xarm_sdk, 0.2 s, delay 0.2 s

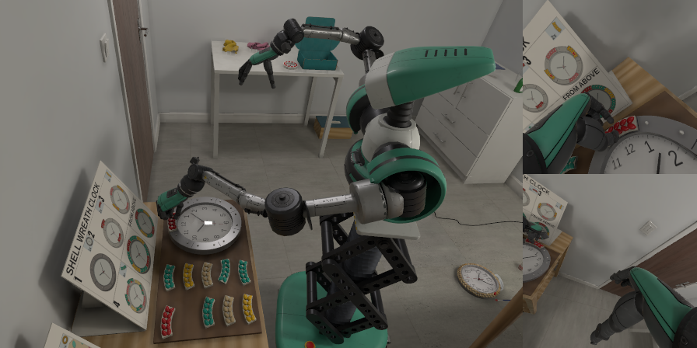R 441 -309 410, 0 0 -100, 100 0 0, 96, tips 15 -12 123, 21 106 124, 4 106 125, -13 107 122, -28 104 102. L 669 75 66, -1 0 -100, -97 -24 1, 6, tips 15 -32 124, 15 -62 126, 7 -44 73, -10 -40 65, -21 -39 59. Base. Camera 369 909 955, 1 -79 -62, -99 -9 10
right.set_servo_cartesian([441.4, -308.9, 410.3, -179.8, 0.0, 90.0])
right.set_gripper_position(850)
right.move_thumb(14.9, -12.0, 123.1)
right.move_index(21.1, 105.6, 124.2)
right.move_middle(3.9, 106.3, 125.3)
right.move_ring(-12.6, 106.7, 121.6)
right.move_little(-28.2, 104.4, 102.2)
left.set_servo_cartesian([668.6, 75.5, 66.3, 179.4, 0.2, -76.1])
left.set_gripper_position(52)
left.move_thumb(14.8, -32.0, 124.4)
left.move_index(15.3, -61.9, 125.6)
left.move_middle(6.6, -43.8, 73.4)
left.move_ring(-10.2, -40.3, 65.3)
left.move_little(-21.3, -38.9, 59.4)
base.move(0.0, 0.0, 0.0)

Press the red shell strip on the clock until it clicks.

right.set_servo_cartesian([441.4, -309.0, 410.3, -179.8, 0.0, 90.0])
left.set_servo_cartesian([668.4, 74.2, 67.5, 179.3, 0.2, -76.2])
left.set_gripper_position(19)
left.move_thumb(14.9, -34.8, 124.6)
left.move_index(15.4, -58.3, 125.6)
left.move_middle(6.6, -43.9, 73.9)
left.move_ring(-10.3, -40.1, 65.8)
left.move_little(-21.2, -39.3, 58.9)
base.move(-0.1, -0.3, 0.0)
